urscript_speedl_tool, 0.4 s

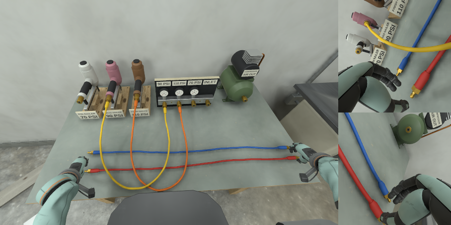R 556 593 235, 36 93 12, -6 -10 99, 27, tips 13 20 105, 20 59 105, 5 59 105. L -354 594 175, -35 94 6, 7 9 -99, 26, tips 12 -20 105, 20 -59 105, 6 -59 106. Base. Head -3 49. Camera 643, 0 78 63, 100 0 0

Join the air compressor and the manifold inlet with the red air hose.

speedl(in_tool([0.011, 0.002, 0.054, 0.15, 0.44, -0.05]), a=5) # right
rq_move(172) # right
set_thumb([0.000, 0.000, 0.000]) # right
set_index([0.000, 0.000, 0.000]) # right
set_middle([0.000, 0.000, 0.000]) # right
speedl(in_tool([0.074, -0.006, 0.030, -0.15, 0.43, 0.04]), a=5) # left
rq_move(172) # left
set_thumb([0.000, 0.000, 0.000]) # left
set_index([0.000, 0.000, 0.000]) # left
set_middle([0.000, 0.000, 0.000]) # left
set_base([0.000, 0.000, 0.000])
set_head([0.00, 0.00])
